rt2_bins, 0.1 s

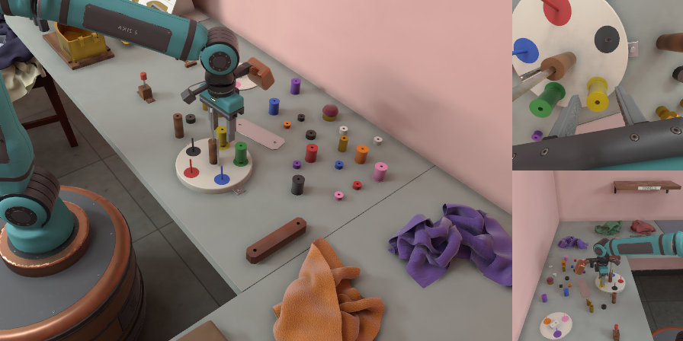R 518 -289 65, 0 0 -100, -15 99 0, 52. Base. Camera 28 -1089 817, 44 58 -69, 82 -58 3

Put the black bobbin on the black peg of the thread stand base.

0 130 128 134 128 128 128 157 128 128 128
